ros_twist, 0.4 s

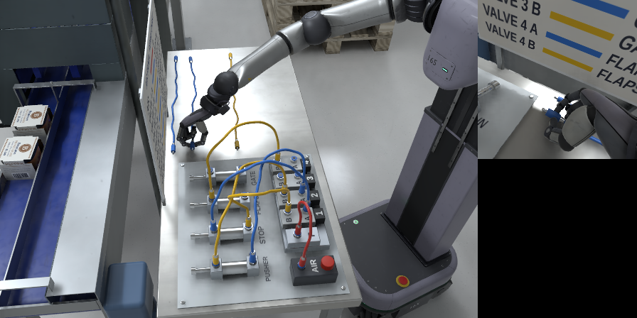R 699 -239 14, 22 44 -87, 90 -44 1, 2, tips 15 28 90, 16 48 92, 5 37 53, -8 36 48. Base. Camera 944 613 893, -29 -62 -73, -91 42 -1

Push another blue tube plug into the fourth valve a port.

twist: {linear: {x: -0.066, y: 0.035, z: 0.064}, angular: {x: -0.56, y: -0.04, z: 0.40}}
gripper: {position: 0.000}
thumb: {thumb_x: 0.000, thumb_y: 0.008, thumb_z: -0.004}
index: {index_x: 0.001, index_y: -0.007, index_z: -0.005}
middle: {middle_x: 0.000, middle_y: 0.000, middle_z: 0.000}
ring: {ring_x: 0.000, ring_y: 0.002, ring_z: -0.002}
cmd_vel: {linear: {x: 0.000, y: 0.000}, angular: {z: 0.000}}
